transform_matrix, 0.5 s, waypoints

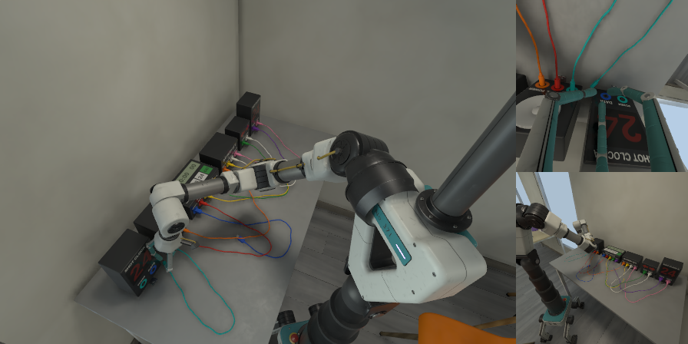R 553 -281 114, 24 -9 -97, 77 62 13, 24, tips 0 -19 200, 16 9 200, -16 9 199. Base. Camera 370 202 1029, -17 -66 -73, -98 21 4
matrix: -0.592 0.770 0.237 0.553 0.775 0.625 -0.095 -0.281 -0.221 0.127 -0.967 0.114; gripper: 0.024; thumb: 0.000 -0.019 0.200; index: 0.016 0.009 0.200; middle: -0.016 0.009 0.199
base: 0.000 0.000 0.000

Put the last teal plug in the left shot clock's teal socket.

matrix: -0.597 0.789 0.143 0.563 0.785 0.612 -0.100 -0.290 -0.166 0.053 -0.985 0.021; middle: -0.017 0.009 0.200
